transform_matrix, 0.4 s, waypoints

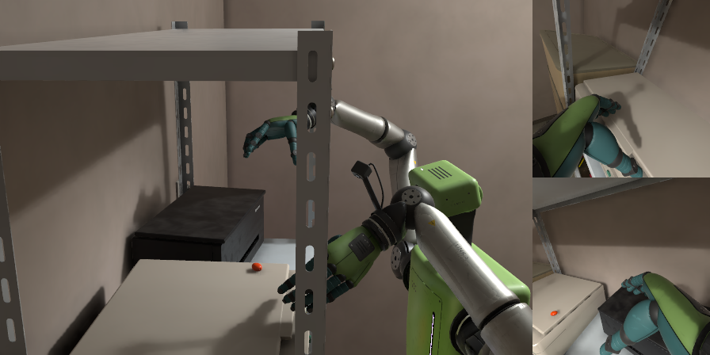R 437 -186 318, 25 69 -68, 96 -9 27, 96, tips 15 -12 123, 21 106 124, 4 106 125, -13 107 122, -28 104 102. L 458 275 215, 65 -40 -64, -53 -85 -1, 96, tips 15 12 123, 21 -106 124, 4 -106 125, -13 -107 122, -28 -104 102. Camera 630 1161 640, -13 -96 -27, -99 13 -1
right matrix: -0.126 0.960 0.252 0.437 0.715 -0.088 0.693 -0.186 0.688 0.267 -0.675 0.318; gripper: 0.096; thumb: 0.015 -0.012 0.123; index: 0.021 0.106 0.124; middle: 0.004 0.106 0.125; ring: -0.013 0.107 0.122; little: -0.028 0.104 0.102
left matrix: 0.538 -0.533 0.653 0.458 -0.350 -0.846 -0.402 0.275 0.767 -0.012 -0.641 0.215; gripper: 0.096; thumb: 0.015 0.012 0.123; index: 0.021 -0.106 0.124; middle: 0.004 -0.106 0.125; ring: -0.013 -0.107 0.122; little: -0.028 -0.104 0.102

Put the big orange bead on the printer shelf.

left gripper: 0.086; index: 0.017 -0.106 0.124; middle: 0.004 -0.062 0.110; ring: -0.013 -0.065 0.116; little: -0.026 -0.080 0.109
